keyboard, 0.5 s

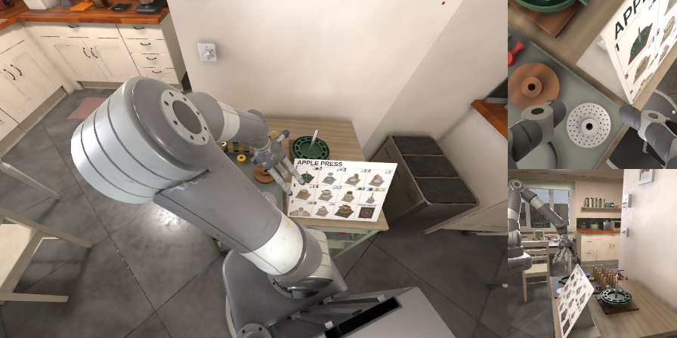R 98 650 475, 38 91 16, 50 -6 -86, 55, tips 0 -40 176, 30 122 160, 0 38 178, -30 124 157. Base. Camera 907, 0 81 58, 100 0 0

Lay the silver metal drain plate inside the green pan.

> a44 f104 s43 i4 e29 l4
